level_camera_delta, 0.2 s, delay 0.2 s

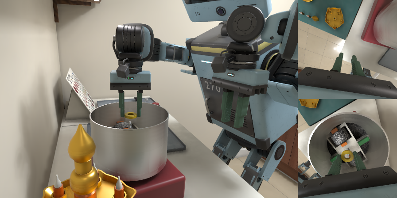R -49 215 584, 0 100 -2, -100 0 -9, 36. L 198 181 459, -1 100 0, -46 0 89, 27. Base. Camera 1261, 1 28 96, 100 -2 0

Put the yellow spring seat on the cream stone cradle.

R498533506501500499490 L500500500 B500500500
